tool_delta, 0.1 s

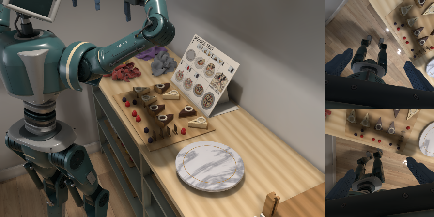R -91 425 1222, -2 100 3, 81 4 -58, 110. L -334 408 1381, 0 100 0, 90 0 -43, 110. Base. Camera 928, 0 57 82, 100 0 0

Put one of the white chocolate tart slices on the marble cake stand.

R509521504504501518500 L500500500
